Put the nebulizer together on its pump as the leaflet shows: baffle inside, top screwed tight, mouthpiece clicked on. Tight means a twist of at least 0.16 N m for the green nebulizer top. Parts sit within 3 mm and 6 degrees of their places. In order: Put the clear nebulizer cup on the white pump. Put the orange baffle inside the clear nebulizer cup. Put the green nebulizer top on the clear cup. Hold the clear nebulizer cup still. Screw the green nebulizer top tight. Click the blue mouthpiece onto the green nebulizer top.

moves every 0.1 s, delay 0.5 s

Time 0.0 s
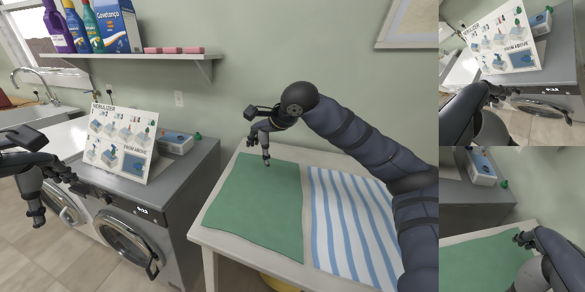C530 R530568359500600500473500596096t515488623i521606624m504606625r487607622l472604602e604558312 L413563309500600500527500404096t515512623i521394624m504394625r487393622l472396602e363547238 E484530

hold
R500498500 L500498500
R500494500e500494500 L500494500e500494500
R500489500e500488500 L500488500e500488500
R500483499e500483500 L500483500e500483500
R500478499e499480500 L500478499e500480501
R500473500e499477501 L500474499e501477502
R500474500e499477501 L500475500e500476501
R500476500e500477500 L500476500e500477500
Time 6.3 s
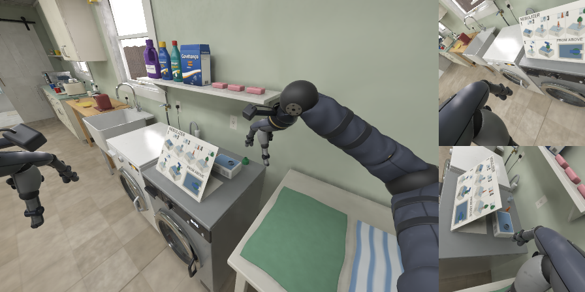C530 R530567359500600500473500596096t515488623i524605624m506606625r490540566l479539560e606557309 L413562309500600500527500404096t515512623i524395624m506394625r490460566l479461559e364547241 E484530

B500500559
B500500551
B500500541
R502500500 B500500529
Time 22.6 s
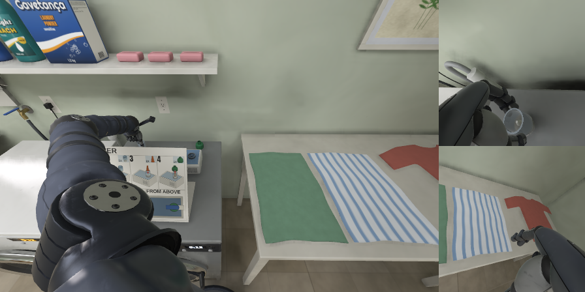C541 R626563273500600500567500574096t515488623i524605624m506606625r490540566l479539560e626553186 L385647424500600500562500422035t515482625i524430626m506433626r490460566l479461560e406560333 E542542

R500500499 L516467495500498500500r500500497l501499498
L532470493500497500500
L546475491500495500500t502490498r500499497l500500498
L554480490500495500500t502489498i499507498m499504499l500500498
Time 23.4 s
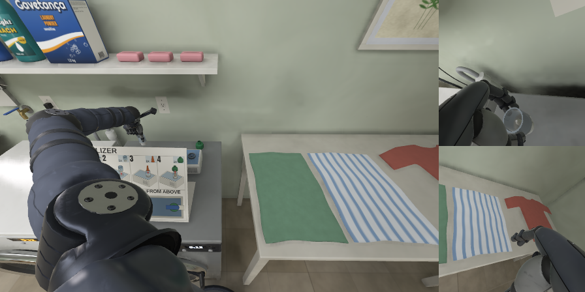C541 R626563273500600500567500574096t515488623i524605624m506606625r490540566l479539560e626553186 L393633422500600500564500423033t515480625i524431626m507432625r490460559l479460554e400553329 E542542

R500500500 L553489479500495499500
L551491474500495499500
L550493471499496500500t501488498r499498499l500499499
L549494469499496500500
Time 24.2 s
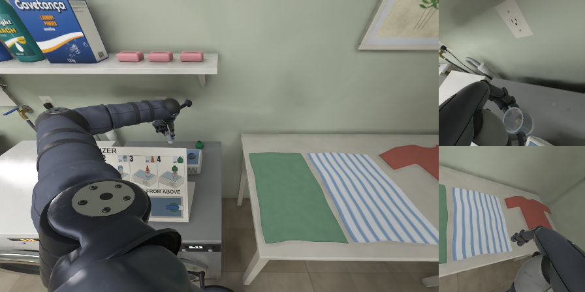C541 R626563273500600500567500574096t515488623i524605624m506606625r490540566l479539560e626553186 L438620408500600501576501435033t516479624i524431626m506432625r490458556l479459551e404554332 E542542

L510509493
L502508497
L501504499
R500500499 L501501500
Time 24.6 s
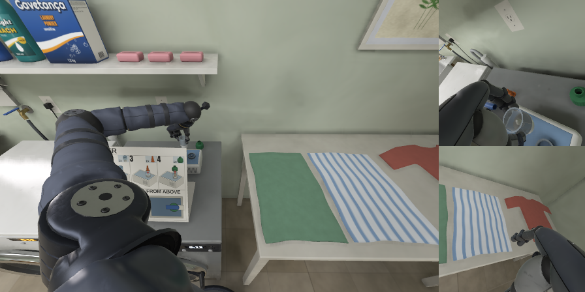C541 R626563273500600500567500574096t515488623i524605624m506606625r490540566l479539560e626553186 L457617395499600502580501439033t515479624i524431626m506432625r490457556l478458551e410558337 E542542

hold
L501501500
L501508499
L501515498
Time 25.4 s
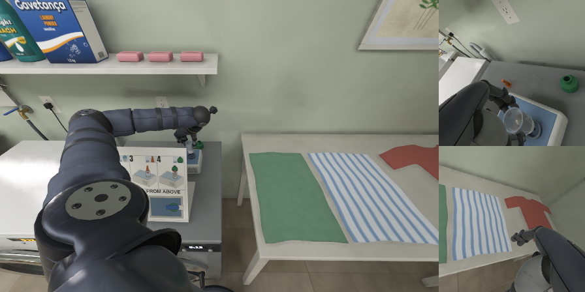C541 R626563273500600500567500574096t515488623i524605624m506606625r490540566l479539560e626553186 L463620391500600500581500441033t515479624i524431626m506432625r489457556l478458551e413559339 E542542

L500506500
hold
L501501500500501500500
hold
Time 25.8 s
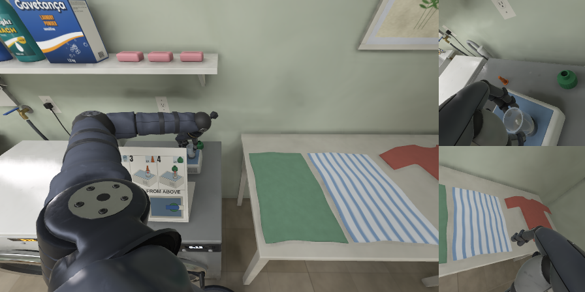C541 R626563273500600500567500574096t515488623i524605624m506606625r490540566l479539560e626553185 L464627391500600500581500441033t515479624i524431626m506432625r489457556l478458551e414561340 E542542

Lt501491498i499506498m500502499
Lt500497500i500502500m500501500
Lt500501500i500499500m500499500
Lt500502500i500498500m500498500
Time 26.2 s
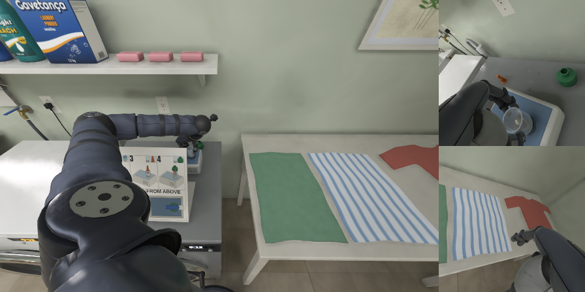C541 R626563273500600500567500574096t515488623i524605624m506606625r490540566l479539560e626553186 L464629391500600500581500441033t515479624i524431626m506432625r489457556l478458551e414562340 E542542

Lt500503500i500497500m500497500
Lt500504500i500496500m500496500
Lt500509500i500489500m500489500r500502504l500502503
L499499500t500506500i500491500m500490500l500501503
Lr500502507l501502506
Lr500500504l501501503
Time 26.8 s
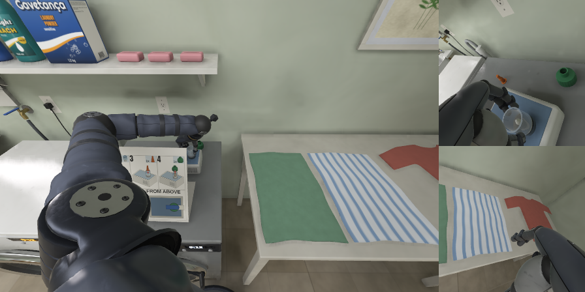C541 R626563273500600500567500574096t515488623i524605624m506606625r490540566l479539560e626553186 L464629391500600500580500440036t515481624i524429626m506431625r489457556l478458551e414562340 E542542

Lr500500502l501502504
Lr500500502l501501503
R500500500 L500497500
L500489500r500500502
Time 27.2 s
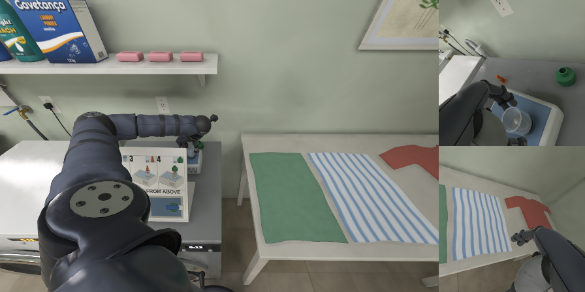C541 R626563273500600500567500574096t515488623i524605624m506606625r490540566l479539560e626553186 L464629391500600500580500440053t515488624i524420626m506421625r490458558l478459553e414562340 E542542

L499480500r500500502l500500501
L497467500500499500500
L493459503r500501501
L477470511500497500500
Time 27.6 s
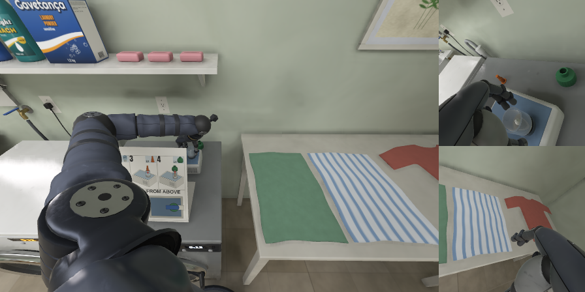C541 R626563273500600500567500574096t515488623i524605624m506606625r490540566l479539560e626553186 L464629391500600500580500440055t514489624i524418626m506419625r490459563l479461558e414562340 E542542

L460489518500495500500
L450508522500494500500
L448520523500494500500
L450526524500494501500
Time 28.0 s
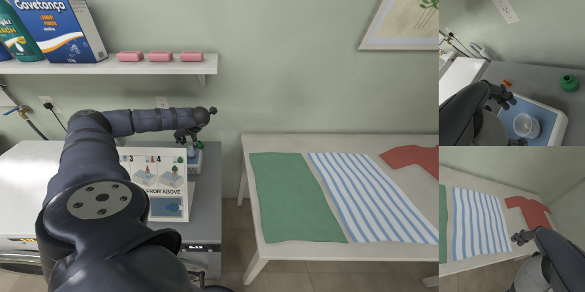C541 R626563273500600500567500574096t515488623i524605624m506606625r490540566l479539560e626553186 L463618391500600500581500441055t514489624i524418626m506419625r490459565l479461559e413560339 E542542

L451527524500494501500
L452527523500494500500
L452527521501495500500
L458528518501495500500
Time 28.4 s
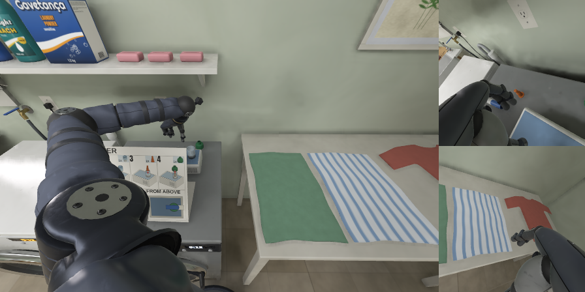C541 R626563273500600500567500574096t515488623i524605624m506606625r490540566l479539560e626553186 L446616399500600500585500447055t514489624i524418626m506419625r490460566l479461559e407556335 E542542

L466527514501496501500
L481524508
L495519503
L501511500
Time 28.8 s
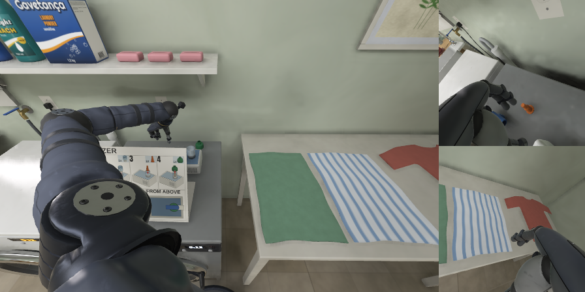C541 R626563273500600500567500574096t515488623i524605624m506606625r490540566l479539560e625553186 L425627409500600499589499454055t515489624i524418626m506419625r490460566l479461559e404555332 E542542

hold
hold
hold
L500508500t500496500i500504500m500504500
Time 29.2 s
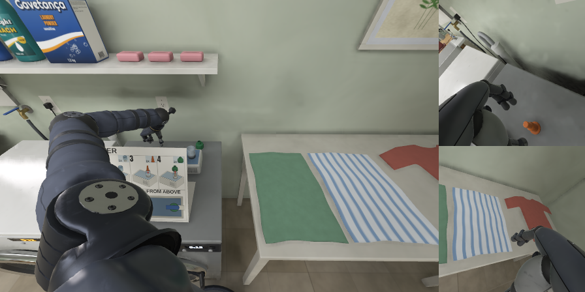C541 R626563273500600500567500574096t515488623i524605624m506606625r490540566l479539560e626553185 L413638414500600500591500458055t515489624i524418626m506419625r490460566l479461559e406558334 E542542

L500515500t500495500i500505500m500505500
L501517500i500505500
L501513500t500496500i500506500m501505500
L500508500500500499500t500496500i500506500m501505500
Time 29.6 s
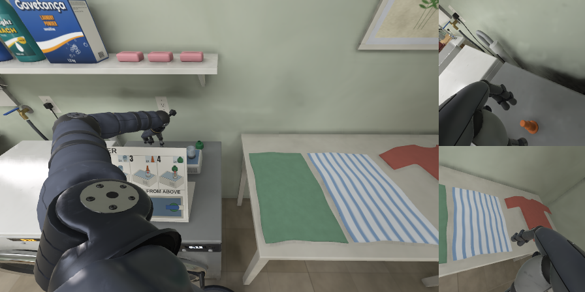C541 R626563273500600500567500574096t515488623i524605624m506606625r490540566l479539560e626553186 L413639414499600500591501458055t515489624i524418626m506419625r490460566l479461559e407559335 E542542

L499502499t500496500i500506500m500505500
L499500499t500496500i500506500m500505500
Lt500496500i500506500m500505500
L501500500t500495500i500506500m500505500
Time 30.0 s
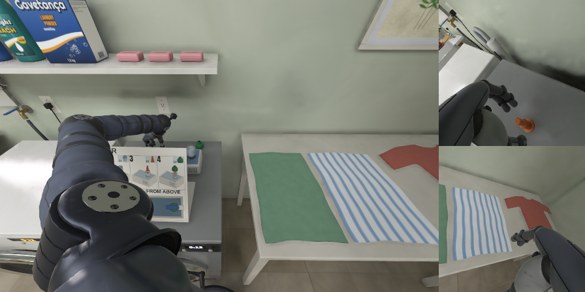C541 R626563273500600500567500574096t515488623i524605624m506606625r490540566l479539560e626553186 L413645414499600500591501458046t515484624i524423626m506423625r490460566l479461559e408561335 E542542

Lt500495500i500506500m500505500
L500500500t500495500i500506500m500505500
Lt500495500i500507500m500505500
Lt500495500i500507500m500505500
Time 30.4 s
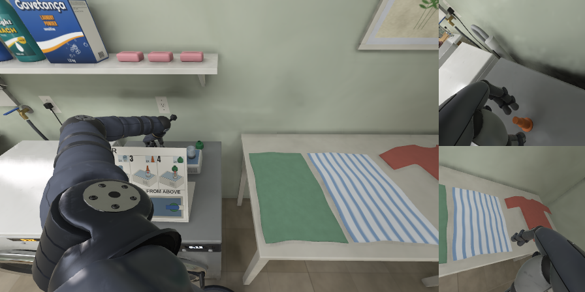C541 R626563273500600500567500574096t515488623i524605624m506606625r490540566l479539560e626553186 L413646414500600500591500458034t515480625i524431626m506430625r490460566l479461559e409562336 E542542

Lt500495500i500507500m500505500
L500501500t500495500i499507500m500505500
Lt500495500i499506499m500505500
Lt500494500m500505500
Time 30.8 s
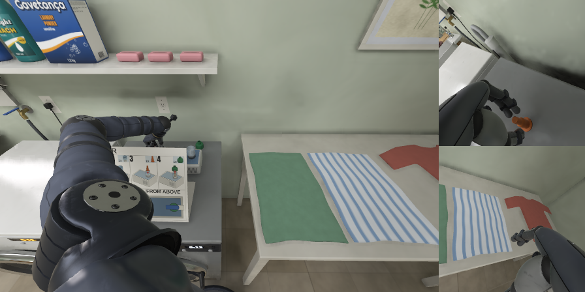C541 R626563273500600500567500574096t515488623i524605624m506606625r490540566l479539560e626553186 L413647414500600500591500458022t515474625i524438626m506436625r490460566l479461559e409562336 E542542

Lt500494500m500505500
Lt500497499i500501500m500501499
Lt501493497i499504499m499503498r500500499l500499499
L500501500t501492497r500500497l501500497
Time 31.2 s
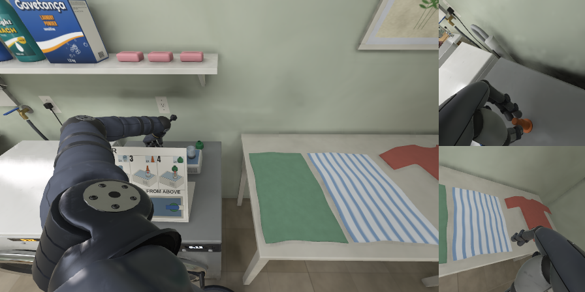C541 R626563273500600500567500574096t515488623i524605624m506606625r490540566l479539560e626553186 L413647414500600500591500458009t515468625i524446626m506442625r490460566l479461559e409562336 E542542

Lt501492498i499505499m500505498
Lr500500497l501499497
Lt500493498m500505498r500500497l501499497
L500499500t500492498
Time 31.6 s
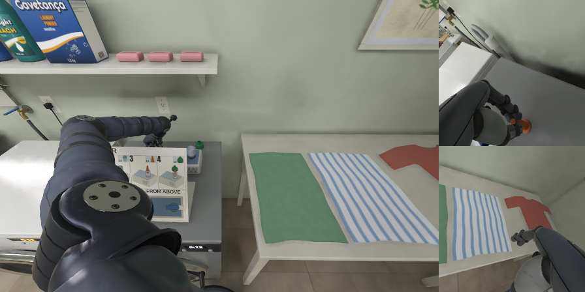C541 R626563273500600500567500574096t515488623i524605624m506606625r490540566l479539560e626553186 L413647414500600500591500458005t515466625i524449626m507444626r490460566l479461559e409562336 E542542

L500491500r500500497l500500498
L501481500
L506470497500499500500
L514463493500497500500r500499499l500499499
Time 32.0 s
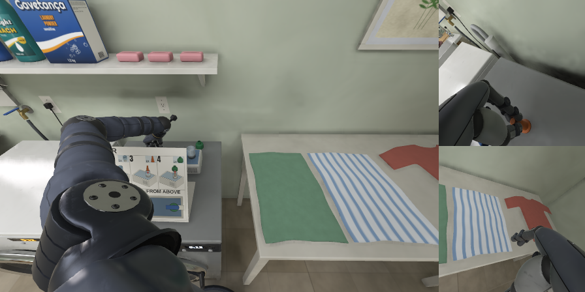C541 R626563273500600500567500574096t515488623i524605624m506606625r490540566l479539560e626553186 L413647414500600500591500458003t515465625i523451625m507444625r490460562l479460556e409562336 E542542

L526459489500496500500
L535460485499495500500
L541464482499494500500m500506498r500499499l500499499
L545469480500493500500
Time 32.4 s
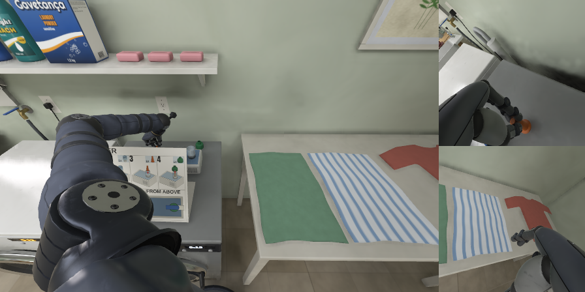C541 R626563273500600500567500574096t515488623i524605624m506606625r490540566l479539560e626553185 L414642414500600500591500458002t515465625i523451625m506444626r490460559l479460554e408560335 E542542

L548474478500493500500e512502511
L549478478499493500500e517502514
L550480478499494500500
L550482478499494500500
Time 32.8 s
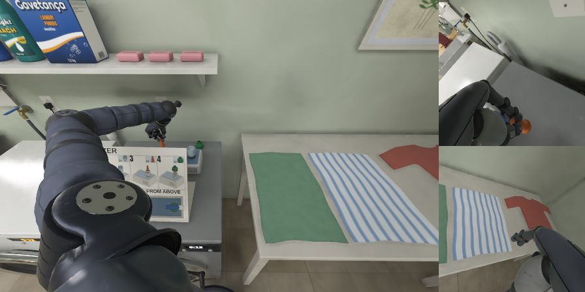C541 R626563273500600500567500574096t515488623i524605624m506606625r490540566l479539560e626553186 L425624408500600500594500465002t515465625i523451625m506444626r490459558l478459553e406557334 E542542

L545487480499494500500e525497517
L538492484499495500500e522485515
L523500490e517486511
L510509495e507496504
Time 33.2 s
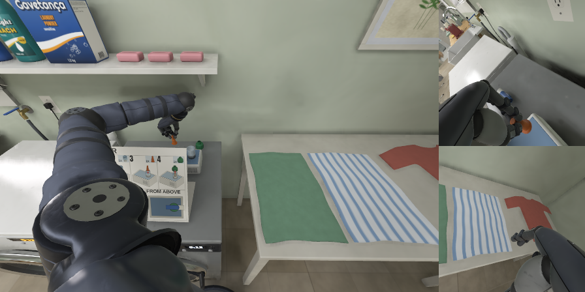C541 R626563273500600500567500574096t515488623i524605624m506606625r490540566l479539560e626553186 L446613399500600501597500474002t515465625i523451625m507444626r490458558l478458552e410557337 E542542

L502510498i500502500m499506497r500499499e502501501
hold
hold
L501500500
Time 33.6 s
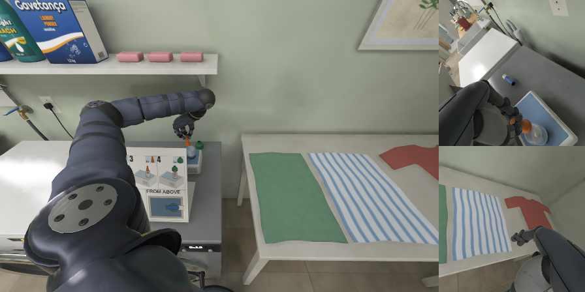C541 R626563273500600500567500574096t515488623i524605624m506606625r490540566l479539560e625553186 L463609391500600500598500481002t515465625i523451625m507444626r490458558l478458552e420556344 E542542

R501500499
L501506501
L500513503
L499517503500499500500
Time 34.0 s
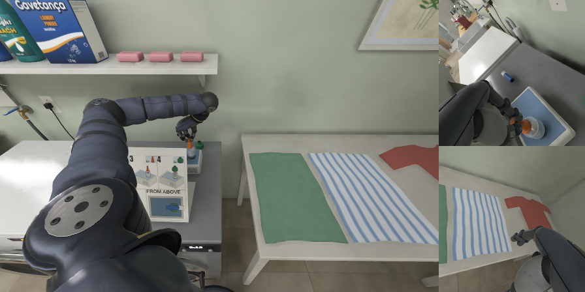C541 R626563273500600500567500574096t515488623i524605624m506606625r490540566l479539560e626553185 L464612391500600500598500481002t515465625i524452625m506444626r490458557l478458552e422554345 E542542

L499516501
L500514500
R500500500 L500513499
L500512500
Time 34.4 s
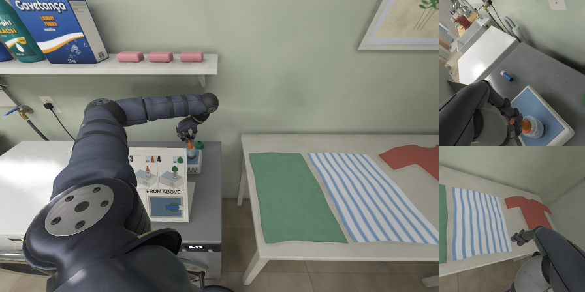C541 R626563273500600500567500574096t515488623i524605624m506606625r490540566l479539560e625553186 L464613391500600500598500481001t515465625i524453625m506444626r490458557l478458552e422555345 E542542

L500511500
L500507500
Li500499500m500506497
hold
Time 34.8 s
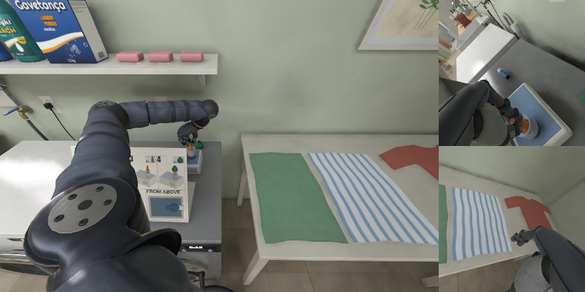C541 R626563273500600500567500574096t515488623i524605624m506606625r490540566l479539560e626553185 L464620392500600500598500482001t515465625i524453625m506445626r490458557l478458552e423557345 E542542

R500500499
Lt500493498m500505498
R500500500 L500499500t500497499i500499500m500502499
L500497500t500501500m500499500
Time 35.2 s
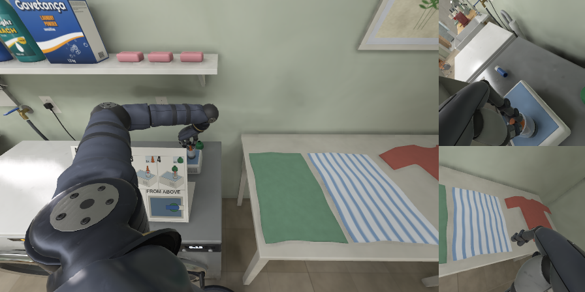C541 R626563273500600500567500574096t515488623i524605624m506606625r490540566l479539560e626553186 L464624392500600500598500482001t515465625i523453625m506445626r490458557l478458552e424558346 E542542

L500490501t500502500i500498501m500498500
L500482501t501502500i501495502m500497500
L500471502500502500500t501504500i502492503m500496500
L501464506500504500500t500509500i501482501m500490500r500501502l500501502
L503479521500511500500t500516500i500478501m500483500r500501504l501503503
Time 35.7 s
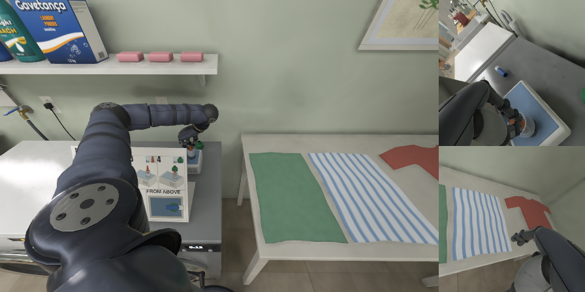C541 R626563273500600500567500574096t515488623i524605624m506606625r490540566l479539560e626553185 L464624392500600500598500482002t515465625i523453624m506444626r490458557l478458552e424558346 E542542

L505505539500518500500t500522500i500474500m500478500l501502504e511498506
L506526547500521500500t500525499i500473499m500476499l500500502e515503507
R500500502 L507535548501521500500t500515500i500480499r500500502l500500502e518506508
L506539545501520500500r500500502l500500502e519511507
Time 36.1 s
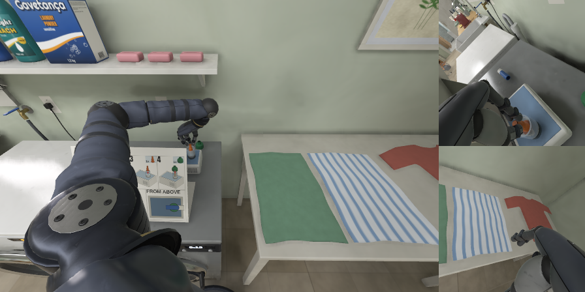C541 R626563273500600500567500574096t515488623i524605624m506606625r490540566l479539560e626553185 L464616392500600500598500481008t515468625i524450626m506441626r490458557l478458552e423556345 E542542

L506539542501519500500t500501500m500498500e523514508
L505537536501516500500r500500502l500500502
L504534529501513500500r500500502
L502528518501508500500l500500502
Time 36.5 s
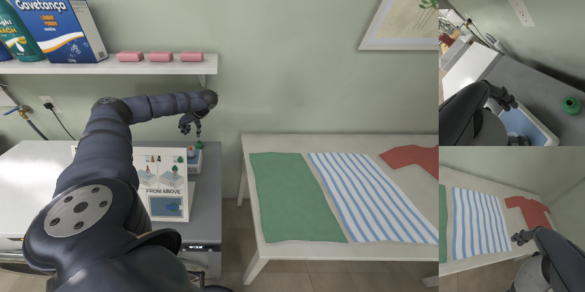C541 R626563273500600500567500574096t515488623i524605624m506606625r490540566l479539560e626553186 L466615406500600499592499460056t515490625i524421627m506418626r490459561l479461556e426555347 E542542

L501522507r500500502l501500501
L500513501r500501501
hold
L500500500501501500500r500501501
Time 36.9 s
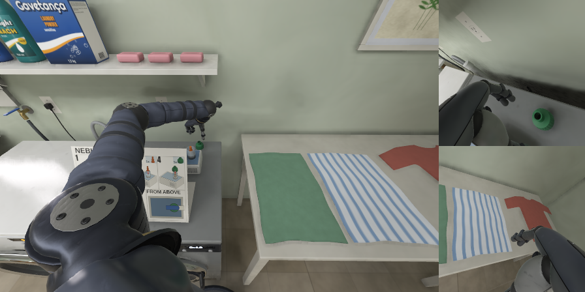C541 R626563273500600500567500574096t515488623i524605624m506606625r490540566l479539560e626553186 L469632424500600499578499437073t515497625i524410626m506409625r490459563l478461558e436561350 E542542

L501500500
L500501500t500499500i500501500m500503500
L499507500t500496500i500503500m500505500
L498515500m500505500
